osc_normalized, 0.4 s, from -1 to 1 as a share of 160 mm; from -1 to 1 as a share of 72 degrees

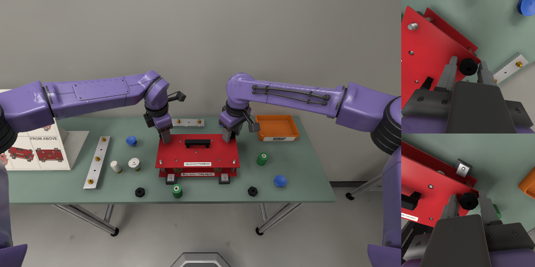R 537 -111 111, 0 0 -100, 62 -78 0, 41. L 535 131 113, 0 0 -100, 88 48 0, 41. Base. Head 0 52. Camera 126 0 637, 62 0 -78, 0 -100 0

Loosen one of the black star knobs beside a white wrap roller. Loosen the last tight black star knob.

[0.001, 0.001, 0.001, 0.001, 0.004, -0.712, 0.14, 0.000, 0.004, -0.006, 0.001, -0.003, -0.711, 0.13, 0.000, 0.000, 0.000, 0.000, 0.000]
